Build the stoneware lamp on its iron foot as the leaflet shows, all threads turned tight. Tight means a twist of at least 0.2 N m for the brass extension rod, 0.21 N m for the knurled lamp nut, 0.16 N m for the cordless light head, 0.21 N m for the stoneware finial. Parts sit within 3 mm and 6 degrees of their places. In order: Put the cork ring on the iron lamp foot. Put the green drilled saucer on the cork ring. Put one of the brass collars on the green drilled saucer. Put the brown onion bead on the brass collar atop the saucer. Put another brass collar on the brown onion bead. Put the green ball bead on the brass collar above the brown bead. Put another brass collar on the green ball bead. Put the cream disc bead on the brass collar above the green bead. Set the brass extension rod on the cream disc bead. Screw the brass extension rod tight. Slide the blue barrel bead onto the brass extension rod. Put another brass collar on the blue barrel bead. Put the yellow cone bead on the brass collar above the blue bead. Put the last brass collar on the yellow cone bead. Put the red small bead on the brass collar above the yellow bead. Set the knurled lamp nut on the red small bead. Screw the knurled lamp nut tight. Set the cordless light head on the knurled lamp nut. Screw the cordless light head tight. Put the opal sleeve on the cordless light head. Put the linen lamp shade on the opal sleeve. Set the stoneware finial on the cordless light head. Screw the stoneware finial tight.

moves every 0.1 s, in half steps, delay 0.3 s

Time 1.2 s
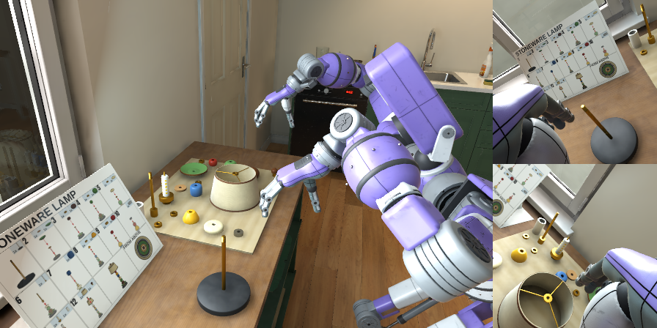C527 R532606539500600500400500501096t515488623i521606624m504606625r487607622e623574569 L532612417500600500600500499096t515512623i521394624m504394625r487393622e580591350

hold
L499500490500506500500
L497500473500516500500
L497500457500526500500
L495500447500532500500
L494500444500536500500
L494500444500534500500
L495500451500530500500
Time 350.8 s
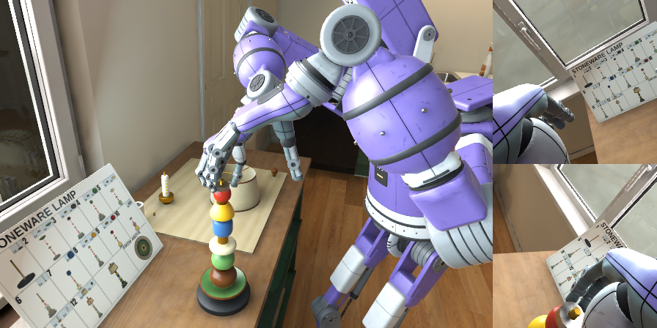C527 R494599420500600500408500461040t515518624i524573625m506573625r490540565e511527502 L509563366500600500600500491096t515512623i521394624m504394625r487393622e579570342

Rt503506500
hold
hold
R500472500e510480506
R496448507
R482468536
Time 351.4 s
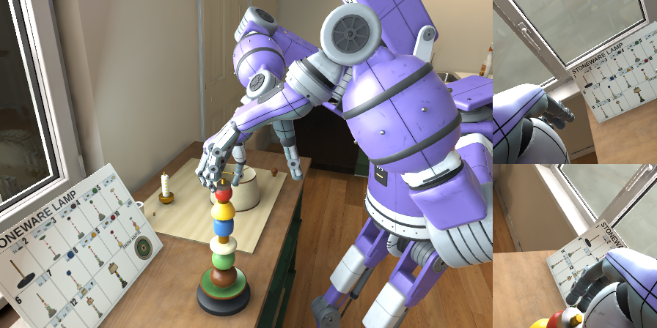C527 R494599420500600500408500461039t515519624i524573625m506573625r490540566e511527502 L509563366499600500600501491096t515512623i521394624m504394625r487393622e579570342

R465506567500498500500
R455528585500496500500
R453538588e501530585
R454540587500498500500e506530579
R455540585500496500500e510536581
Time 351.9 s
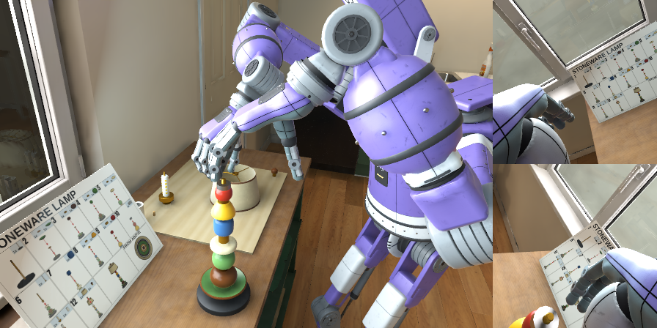C527 R490593427500600500408500461039t515520624i524573625m506573625r490540566e512525511 L509563366499600500600501491096t515512623i521394624m504394625r487393622e579570342

R458540584e514538578
R454540587500498500500e515546575
R454540587500498500500e518558570
R454542587501498498500e522554567
R452536586500496500500e526552560
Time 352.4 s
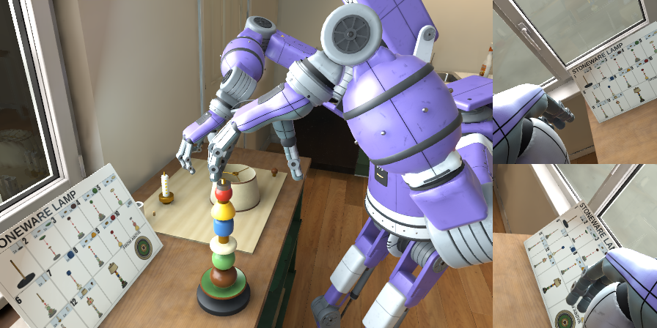C527 R477604451500600500409500458039t515520624i524573625m506573625r490540566e514535534 L509563366499600500600501491096t515512623i521394624m504394625r487393622e579569342

R454540587e527550554
R457544586500498500500e528536545
R455538585e527528538
R455536585500498500500e524532531
R454542587500496500500
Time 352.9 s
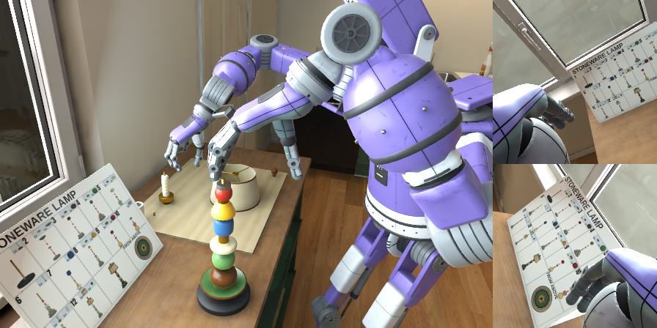C527 R464615475500600500411500455039t515520624i524573625m506573625r490540566e520549551 L509563366500600500600500491096t515512623i521394624m504394625r487393622e579570342

R452540586
R455538585502498501500
R455538585502498501500
R456538583
R455540585500496500500
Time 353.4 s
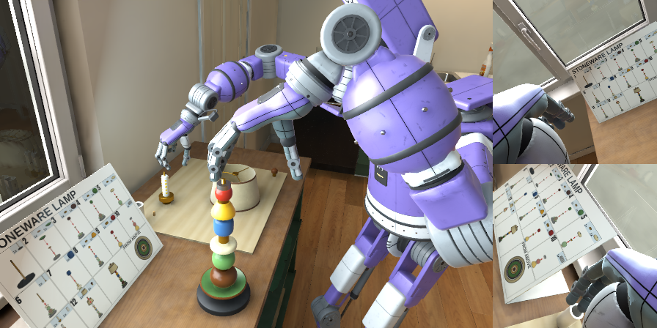C527 R451626498501600499412500453039t515520624i524573625m506573625r490540566e526557559 L509563366499600500600501491096t515512623i521394624m504394625r487393622e579569342

R457538581
R464532569501498503500
R473522549501498503500
R484512528
hold
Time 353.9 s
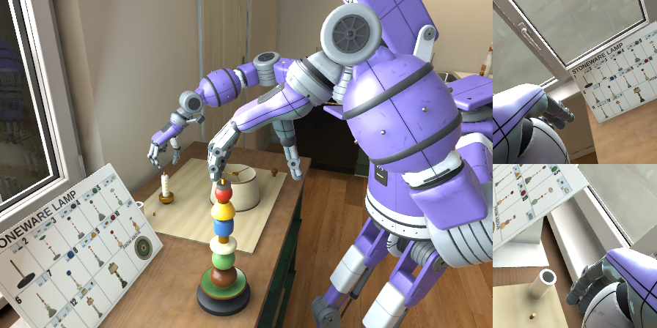C527 R439637522501600499413501451039t515520624i524573625m506573625r490540566e524564558 L509563366499600500600501491096t515512623i521394624m504394625r487393622e579569342

hold
hold
hold
hold
hold
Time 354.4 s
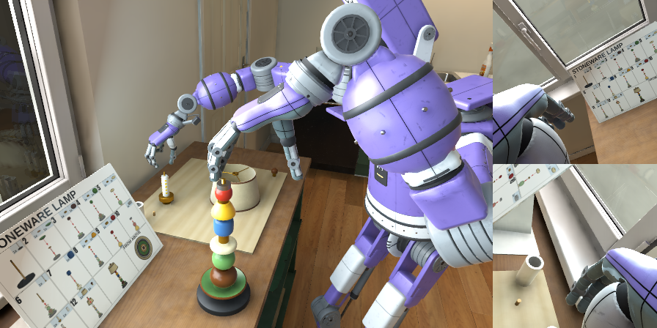C527 R435640528500600499413500450039t515520624i524573625m506573625r490540566e523567556 L509563366499600500600501491096t515512623i521394624m504394625r487393622e579569342

R502500501
hold
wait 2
R500526500
R500550500e487516486
R500562500
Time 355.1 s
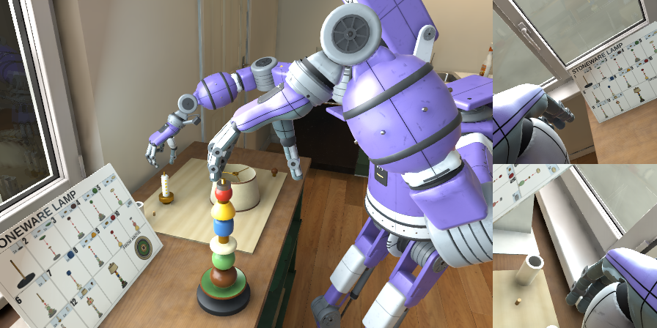C527 R435640529500600500413500450039t515520624i524573625m506573625r490540566e523567556 L509563366499600500600501491096t515512623i521394624m504394625r487393622e579569342

R497558501
R500550500
R500536500
R500518500
hold
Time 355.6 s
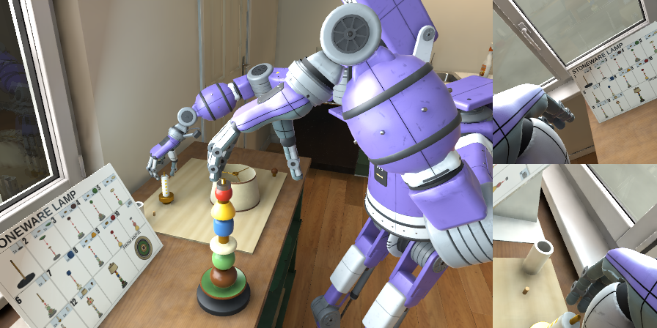C527 R435653529500600500413500450039t515520624i524573625m506573625r490540566e521572553 L509563366499600500600501491096t515512623i521394624m504394625r487393622e578570342

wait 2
Rt500504500i500496500m500495500
hold
Rt500504500i500496500m500495500
Rt500504500i500496500m500495500
Rt500504500i500496500m500495500
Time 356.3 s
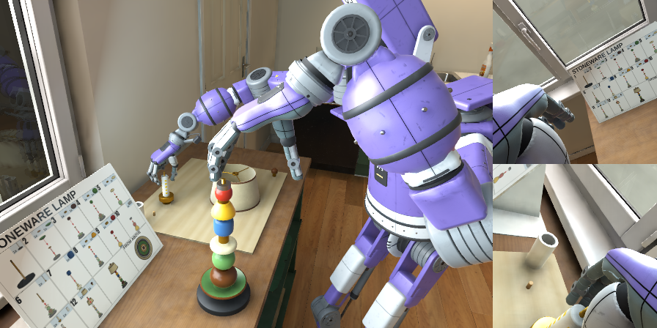C527 R435657529500600500413500450037t515520624i524572625m506572625r490540566e520575551 L509563366499600500600501491096t515512623i521394624m504394625r487393622e579570342

Rt500504500i500496500m500495500
Rt500504500i500496500m500495500
Rt500504500i500496500m500495500
Rt500504500i500496500m500499500
Rt500499500i500496500
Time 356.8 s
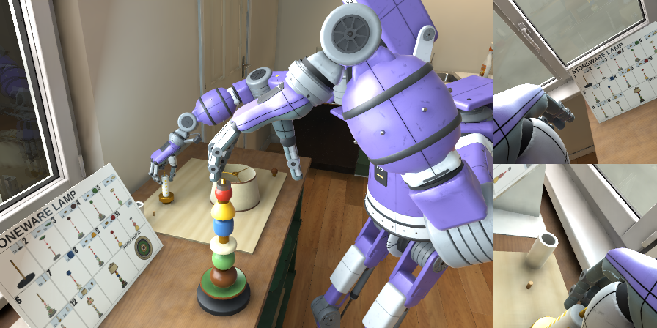C527 R435657529500600500413500450023t515527624i524565625m506564625r490540566e520575551 L509563366499600500600501491096t515512623i521394624m504394625r487393622e579570342

Rt500506498i499499499m500496498
Rt501513496i499496498m500492497r500500497
hold
Rr500500497
Rr500500497
hold
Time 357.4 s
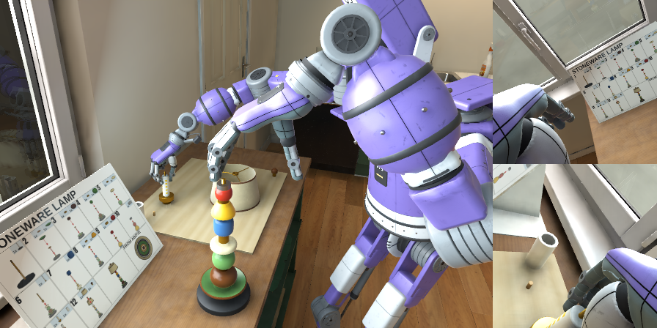C527 R435657529500600500413500450018t515529624i524562625m506561625r490540565e520575551 L509563366499600500600501491096t515512623i521394624m504394625r487393622e579570342

Rr500500497
hold
Rr500501497
R501482498
R502450497500498500500
R509428480500490500500t501512497i499495499r500501498
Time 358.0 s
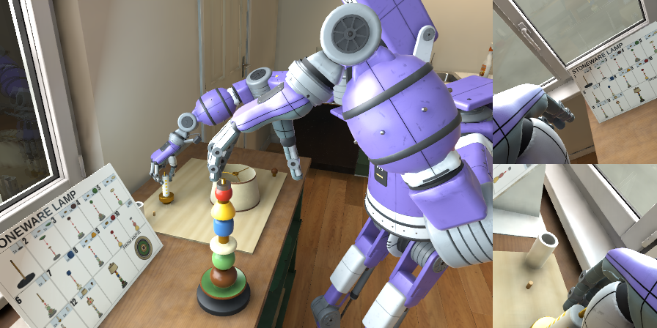C527 R435657529500600500413500450017t515530624i524562625m506561625r490540559e520575551 L509563366499600500600501491096t515512623i521394624m504394625r487393622e579570342

R522424453500480500500t501514496i499494498m500492496
R529424431501472498500t501516496i499493498m499491496r500501499e508460514
R534430423501468498500t501516495e505464507
R536434419500466500500e503472504
R535436421498466499500e500478500
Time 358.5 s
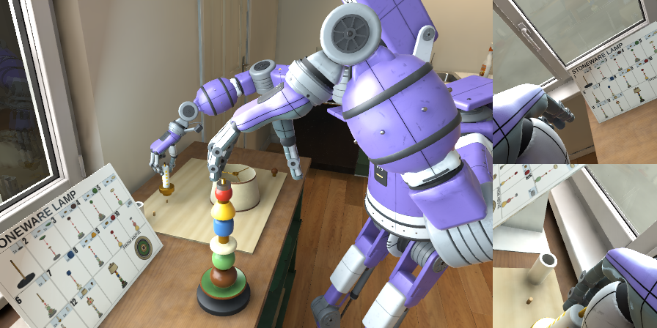C527 R438644524499600500417499444017t515530624i524562625m506561625r490542556e523568556 L509563366499600500600501491096t515512623i521394624m504394625r487393622e579570342

R536434419498464499500e494480494
R536436419501464498500e491478488
R535436421501466498500
R536436419498466499500
R536438419498466499500
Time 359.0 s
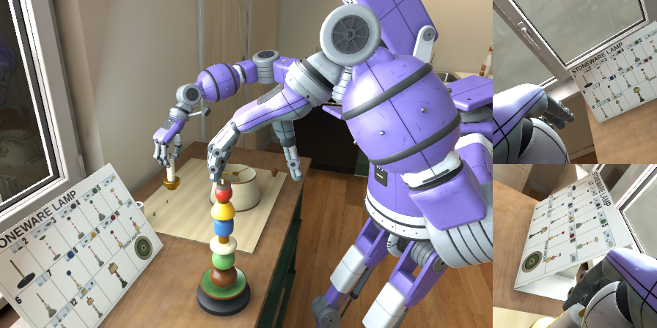C527 R447626502500600500439500421016t515530624i524562625m505561625r490543556e523560557 L509563366500600500600500491096t515512623i521394624m504394625r487393622e578570342

R534434418498466499500
R536434419499466497500e475472463
R535436421500466500500e473468458
R536434419500466500500
R537436422500468500500
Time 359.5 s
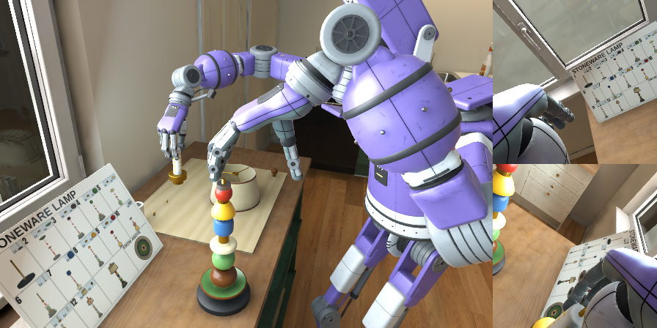C527 R457608480500600500468500405016t515530624i524562625m505561625r490543556e519555551 L509563366500600500600500491096t515512623i521394624m504394625r487393622e579569342

R535436421498466499500
R534438423498466499500e476472441
R535438421501468498500e478468433
R536436419500466500500e479470427
R537440417500466500500e484472422
